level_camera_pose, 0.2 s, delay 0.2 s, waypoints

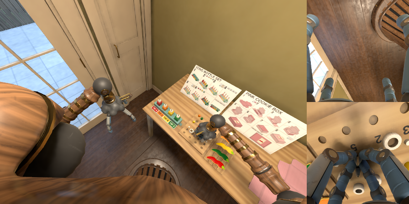R 381 901 279, 1 100 0, 37 0 93, 15, tips 0 -18 180, 18 0 180, 0 17 181, -17 0 180. L -230 667 343, 0 100 -1, 96 0 -29, 195, tips 0 110 179, 110 0 179, 0 -110 179, -110 0 179. Base. Camera 936, 0 83 56, 100 0 0
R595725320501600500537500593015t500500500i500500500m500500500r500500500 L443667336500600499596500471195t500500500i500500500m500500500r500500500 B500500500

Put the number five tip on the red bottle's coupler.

R595720320501600500537500593001t500507496i490500494m500489493r510500493
